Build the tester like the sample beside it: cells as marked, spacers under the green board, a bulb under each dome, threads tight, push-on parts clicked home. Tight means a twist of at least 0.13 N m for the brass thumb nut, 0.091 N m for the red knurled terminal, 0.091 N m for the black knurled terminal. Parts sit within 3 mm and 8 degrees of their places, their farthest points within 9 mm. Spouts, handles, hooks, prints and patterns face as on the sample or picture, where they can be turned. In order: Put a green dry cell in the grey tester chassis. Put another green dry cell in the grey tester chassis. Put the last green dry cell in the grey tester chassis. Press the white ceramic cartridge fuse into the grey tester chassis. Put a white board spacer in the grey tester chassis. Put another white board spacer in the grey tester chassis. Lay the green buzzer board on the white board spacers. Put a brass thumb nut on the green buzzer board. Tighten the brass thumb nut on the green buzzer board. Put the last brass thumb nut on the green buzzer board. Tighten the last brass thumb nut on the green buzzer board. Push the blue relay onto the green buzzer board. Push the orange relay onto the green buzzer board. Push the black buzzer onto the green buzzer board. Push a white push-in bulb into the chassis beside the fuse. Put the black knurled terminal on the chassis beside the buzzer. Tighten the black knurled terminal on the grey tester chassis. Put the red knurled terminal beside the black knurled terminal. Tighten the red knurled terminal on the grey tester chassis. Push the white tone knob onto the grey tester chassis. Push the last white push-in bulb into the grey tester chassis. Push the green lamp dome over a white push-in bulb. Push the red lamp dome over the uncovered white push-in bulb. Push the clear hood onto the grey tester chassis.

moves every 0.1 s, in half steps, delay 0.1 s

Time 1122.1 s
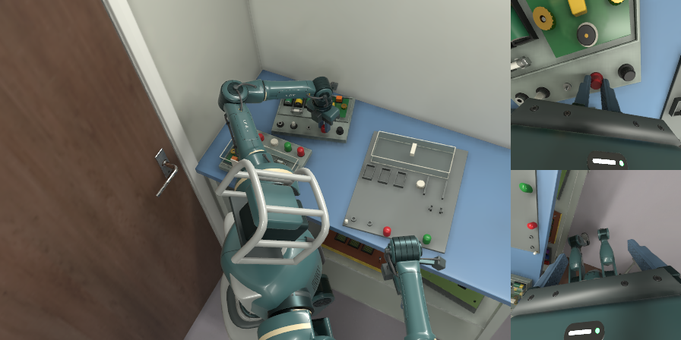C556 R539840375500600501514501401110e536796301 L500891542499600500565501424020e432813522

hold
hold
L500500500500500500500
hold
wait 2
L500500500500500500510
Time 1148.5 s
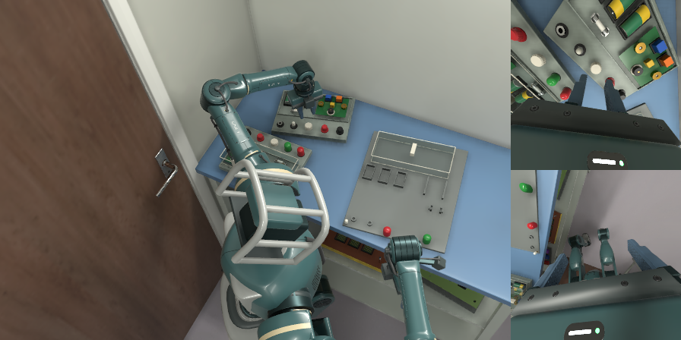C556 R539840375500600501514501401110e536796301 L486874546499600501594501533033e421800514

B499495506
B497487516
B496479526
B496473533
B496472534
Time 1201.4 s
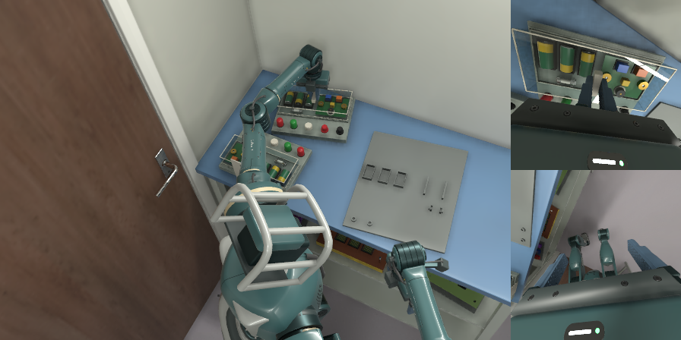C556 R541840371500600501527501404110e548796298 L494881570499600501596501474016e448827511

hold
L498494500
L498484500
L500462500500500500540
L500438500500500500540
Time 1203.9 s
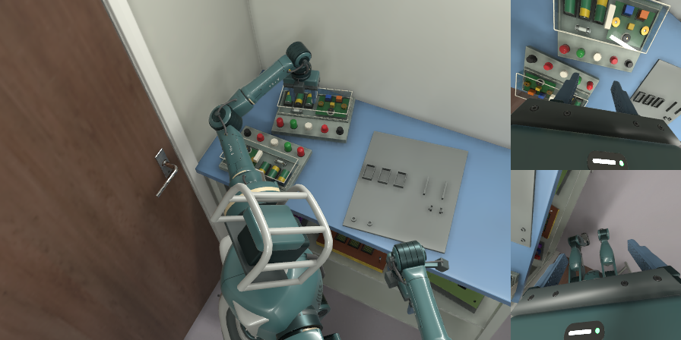C556 R541840371500600501527501404110e548796297 L485852545499600501597501474060e425822508

done
